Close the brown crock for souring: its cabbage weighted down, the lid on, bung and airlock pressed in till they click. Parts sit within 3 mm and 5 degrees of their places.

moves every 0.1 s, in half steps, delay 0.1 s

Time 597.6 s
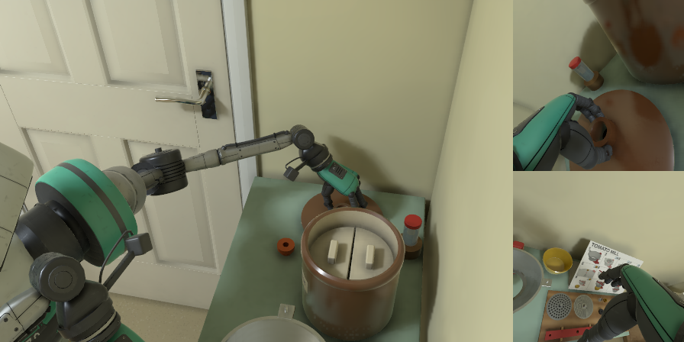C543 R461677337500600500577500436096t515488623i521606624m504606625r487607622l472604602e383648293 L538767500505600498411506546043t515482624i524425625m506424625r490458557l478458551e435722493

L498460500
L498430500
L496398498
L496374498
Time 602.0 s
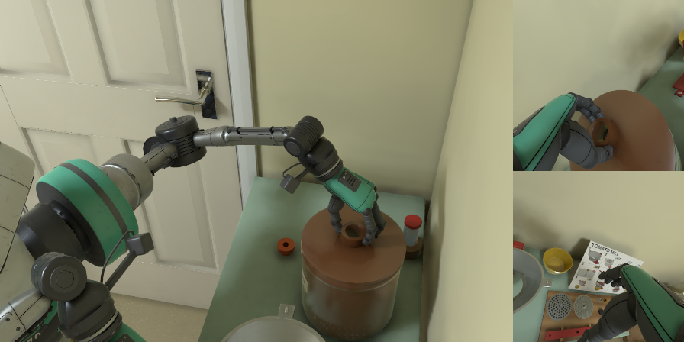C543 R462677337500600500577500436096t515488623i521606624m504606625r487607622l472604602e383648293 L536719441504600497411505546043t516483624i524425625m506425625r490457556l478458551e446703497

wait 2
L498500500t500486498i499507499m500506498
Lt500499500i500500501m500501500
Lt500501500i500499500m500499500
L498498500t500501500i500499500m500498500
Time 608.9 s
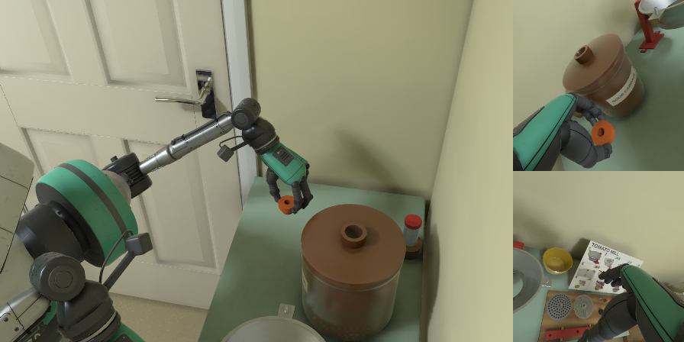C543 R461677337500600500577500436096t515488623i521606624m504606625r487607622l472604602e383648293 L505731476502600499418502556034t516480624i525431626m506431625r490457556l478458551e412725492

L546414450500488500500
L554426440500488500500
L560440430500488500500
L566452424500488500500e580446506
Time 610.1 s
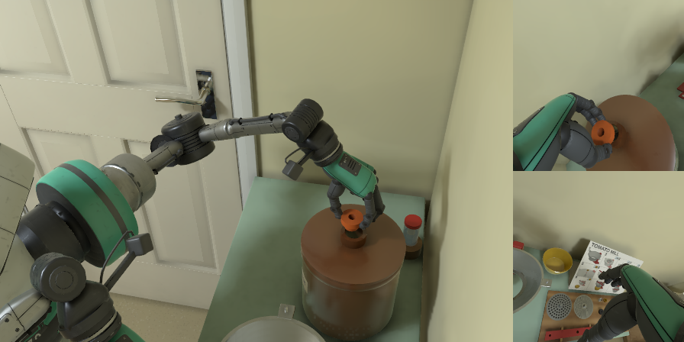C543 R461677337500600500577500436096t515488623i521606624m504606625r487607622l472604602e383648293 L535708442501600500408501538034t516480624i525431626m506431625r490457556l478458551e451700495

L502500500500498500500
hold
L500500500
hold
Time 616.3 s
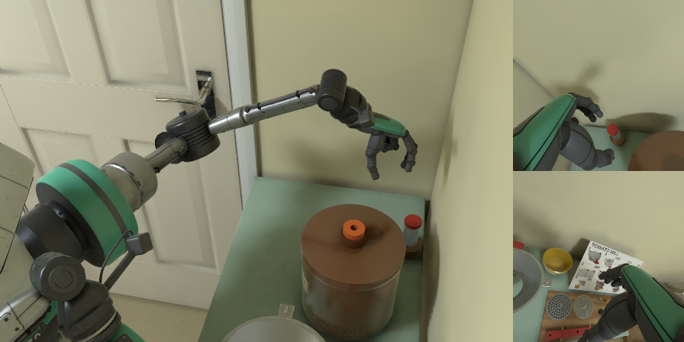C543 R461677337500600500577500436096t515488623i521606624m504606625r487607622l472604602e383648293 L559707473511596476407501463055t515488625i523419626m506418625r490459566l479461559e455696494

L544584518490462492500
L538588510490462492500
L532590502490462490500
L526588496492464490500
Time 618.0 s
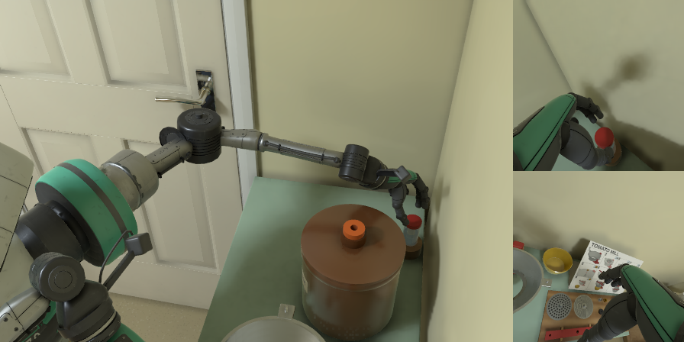C543 R461677337500600500577500436096t515488623i521606624m504606625r487607622l472604602e383648293 L574744477532591475433503426048t516485625i523422626m506422625r490459566l479461559e459695492

L502540500t499496500i500506500m500505500
L500524500t500496500i500506500m500505500
L498510500t500495500i500506500m500505500
Lt500495500i500506500m500505500
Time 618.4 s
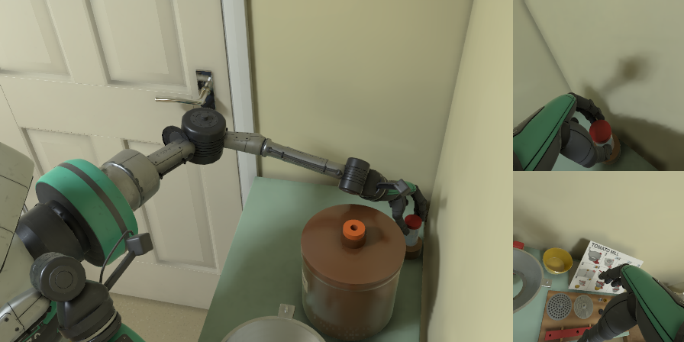C543 R461677337500600500577500436096t515488623i521606624m504606625r487607622l472604602e383648293 L575753477532591475433504426037t515480625i523429626m506428625r490459566l479461559e460695491

Lt500499500i500501500m500505500
Lt500498499i500502499m500501499
Lt501489498i499506499m500503499r500500499l500500499
Lt502481496i499509498m500506498r500500497l500500497
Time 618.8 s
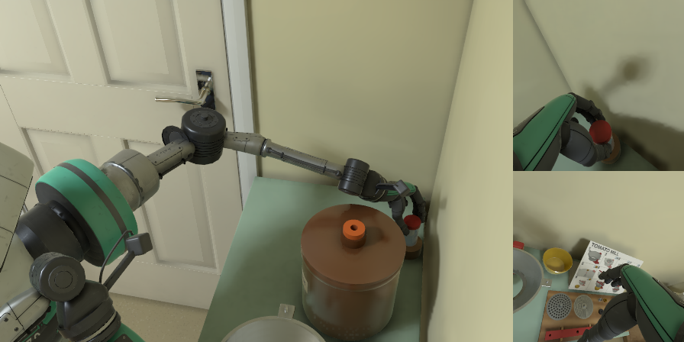C543 R461677337500600500577500436096t515488623i521606624m504606625r487607622l472604602e383648293 L575753477532591475433504426033t515480625i524432626m506432626r490459566l479461559e460695491

Lt502476494i499512497m500510497
Lt502478494m500510496r500500497
L500500500t502478494i498513496m500511496r500500497l501499498
Ll501499498
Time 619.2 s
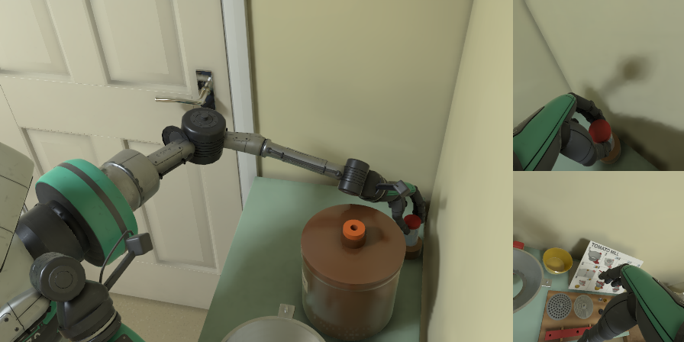C543 R461677337500600500577500436096t515488623i521606624m504606625r487607622l472604602e383648293 L575753477532591475433504426029t515476624i524433626m506432625r490459563l479461556e460695491

Lr500500497l501499498
L500496500l500500498
L500490500i499512497r500499497l500500498
L500476500
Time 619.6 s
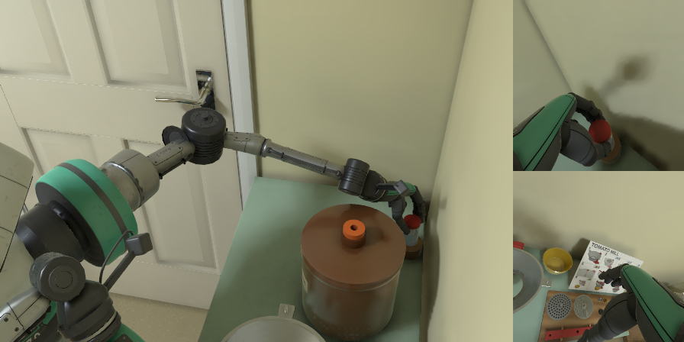C543 R461677337500600500577500436096t515488623i521606624m504606625r487607622l472604602e383648293 L575753477532591475433504426029t515477624i524433625m507432625r490459560l479460554e460695491

L498460500r500499498l500499498
L494442498
L488426494r500499498e484502510
L478412490
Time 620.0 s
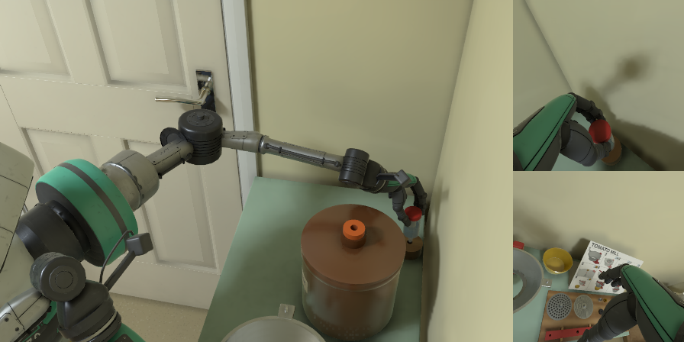C543 R461677337500600500577500436096t515488623i521606624m504606625r487607622l472604602e383648293 L574744477532591475433503426029t515477624i524433626m507432625r490458557l478459551e459696492

L468402486
L462394482
L456394480
L454396478500504500500
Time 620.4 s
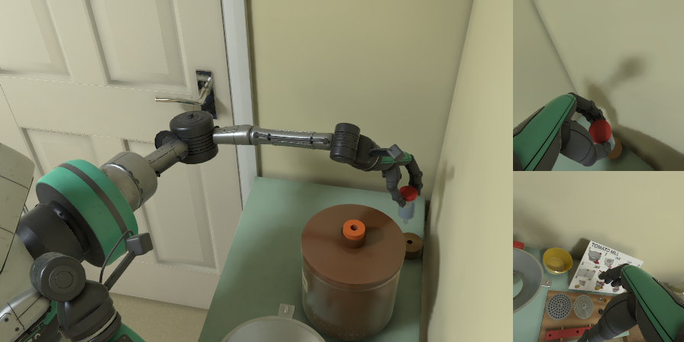C543 R461677337500600500577500436096t515488623i521606624m504606625r487607622l472604602e383648293 L568725474533591475433504426029t515477624i524434626m507432625r490458556l478459551e455698494

L454396474500510500500e494498504
L452400470500516502500
L448406462500520502500
L442416452498522500500
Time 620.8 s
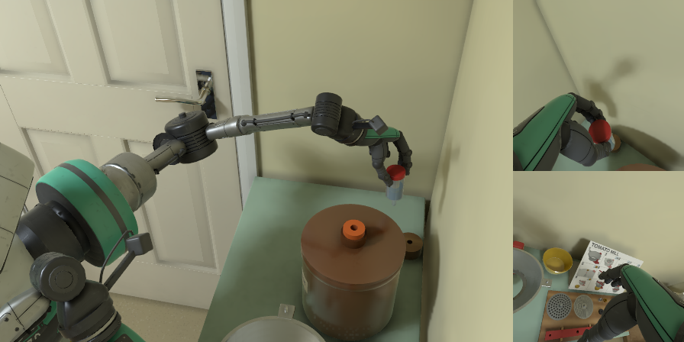C543 R461677337500600500577500436096t515488623i521606624m504606625r487607622l472604602e383648293 L558704468531591473428504431029t515477624i524434626m507432625r490458556l478459551e453698494

L438428438498524500500
L434444428500524500500
L432460418500526500500e500496500
L438478420500522502500
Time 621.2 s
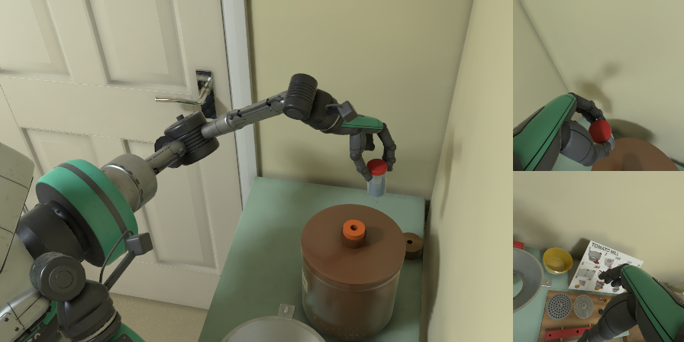C543 R461677337500600500577500436096t515488623i521606624m504606625r487607622l472604602e383648293 L546691456527591469418504442029t515477624i524434626m507432625r490458556l478459551e454699494

L450490430500518502500
L464500448500514502500
L478502464498510502500
L488502480t503477494r499499499
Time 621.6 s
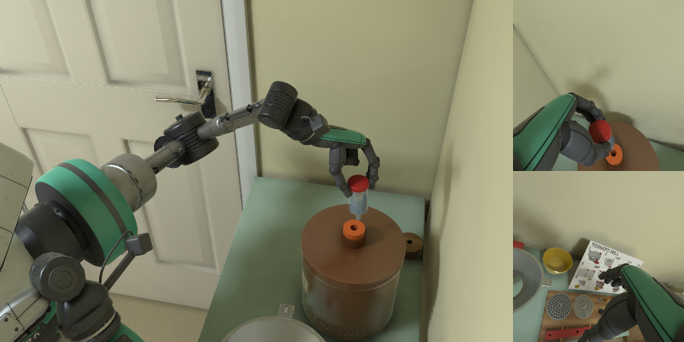C543 R461677337500600500577500436096t515488623i521606624m504606625r487607622l472604602e383648293 L536690443522591466412504452029t515477624i524434626m507432625r490458556l478459551e453699494

L494500492500502500500
L498500498500502500500
hold
L500498500
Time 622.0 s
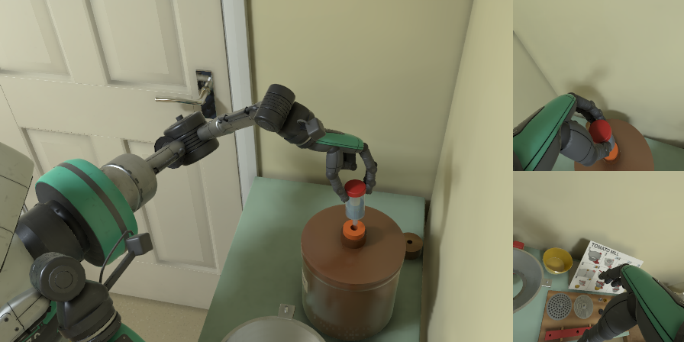C543 R461677337500600500577500436096t515488623i521606624m504606625r487607622l472604602e383648293 L535690441521591465411503454029t515477625i524434626m507432625r489457556l478459551e454699494

L500498500502500498500
L500498498508500492500
L502500498514500488500
L502502496518500484500
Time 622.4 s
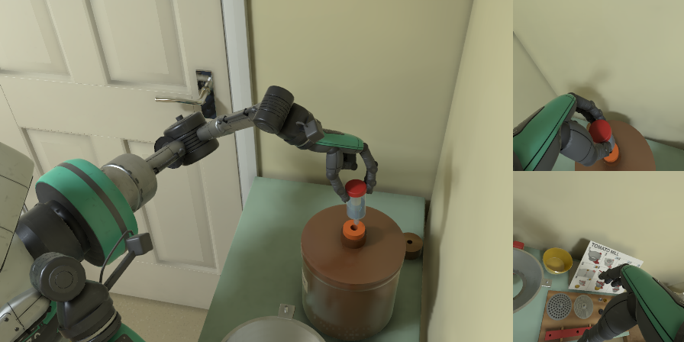C543 R461677337500600500577500436096t515488623i521606624m504606625r487607622l472604602e383648293 L536690441524592468412507454029t515477625i524434626m507432625r489457556l478459551e453699494

L502504496518500482500
L502508498514500486500
L502510500508500492500
L500514500
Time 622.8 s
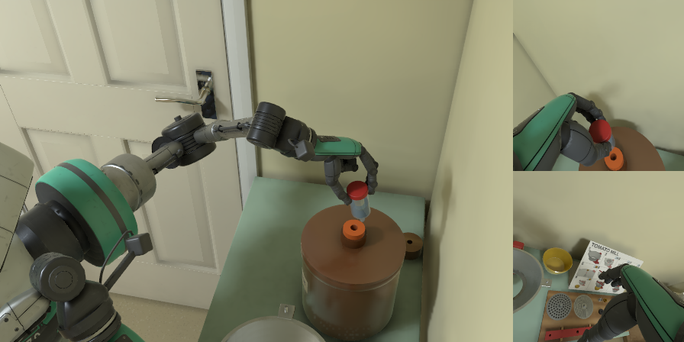C543 R461677337500600500577500436096t515488623i521606624m504606625r487607622l472604602e383648293 L537691441533592478413521456029t516477625i524434626m507432625r489457556l478459551e452700495

L500520500
L500526500e486504506
L500528500
L500534500
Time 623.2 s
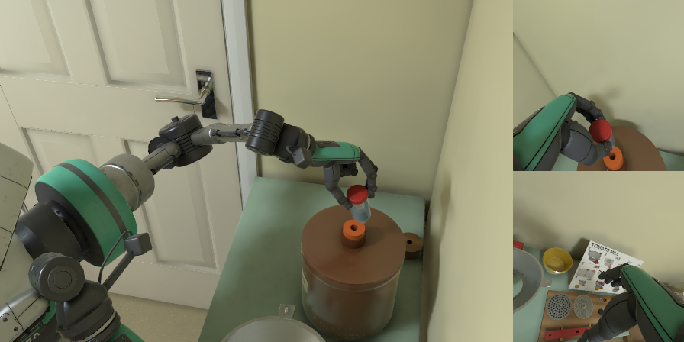C543 R461677337500600500577500436096t515488623i521606624m504606625r487607622l472604602e383648293 L536693441535591478413523456028t517477625i525434625m507433624r489457556l478459551e450701495

L504536502
L508536504
hold
hold
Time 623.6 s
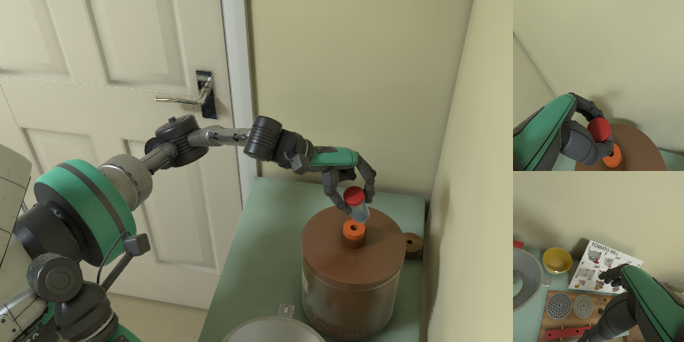C543 R461677337500600500577500436096t515488623i521606624m504606625r487607622l472604602e383648293 L536696441536591478413524456028t520477625i525435625m507433624r489457556l478459551e448702496

hold
hold
L506504504
L506486504
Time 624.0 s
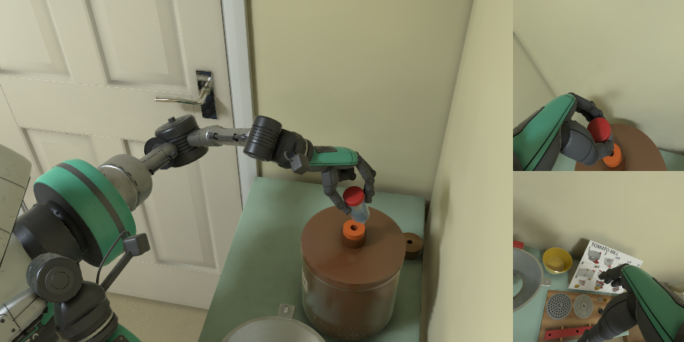C543 R461677337500600500577500436096t515488623i521606624m504606625r487607622l472604602e383648293 L536696441536591478413524456028t520477625i525435625m507433624r489457556l478459551e448702496

L506472502
L502460500t499481495i498509498m499509498
L498468498t499484496i498507498m499508498
hold
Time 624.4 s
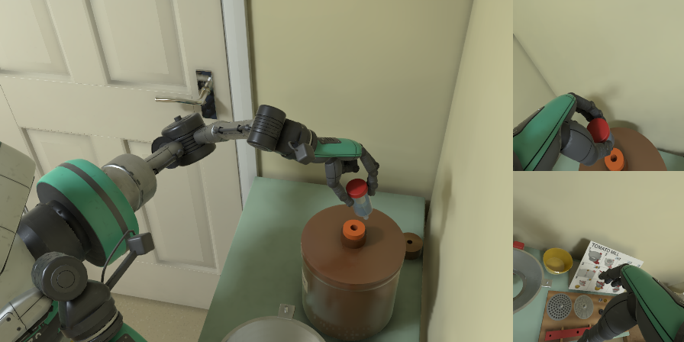C543 R462677337500600500577500436096t515488623i521606624m504606625r487607622l472604602e383648293 L537690441534591478413522456028t518476625i524435626m506432625r489457556l478459551e451700495

hold
Lt500484496
hold
hold
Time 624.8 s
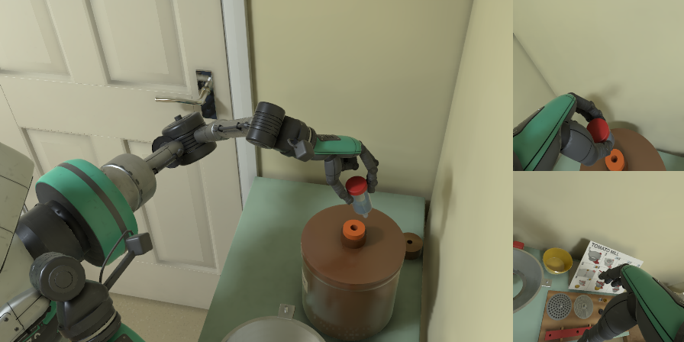C543 R461677337500600500577500436096t515488623i521606624m504606625r487607622l472604602e383648293 L537690441534592478413522456028t518477625i523434626m505432625r489457556l478459551e452700495

L500500500498500512500
L502502500494500524500
L504506500490500532500
L504510500490500534500
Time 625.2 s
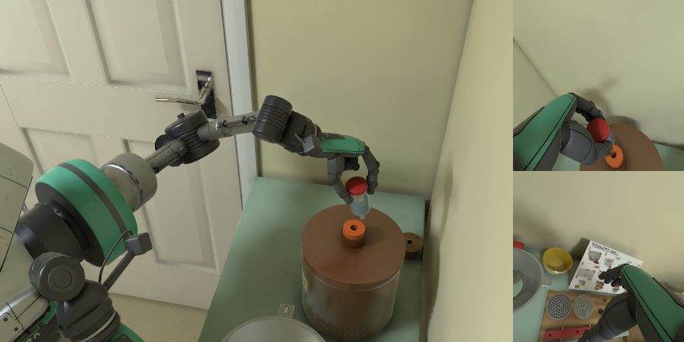C543 R461677337500600500577500436096t515488623i521606624m504606625r487607622l472604602e383648293 L537690441525594476411512455028t518477625i523434626m505432625r489457556l478459551e454698494

L502512500492500526500
L500510498494500516500
L500508500498498508500
Lm500509497
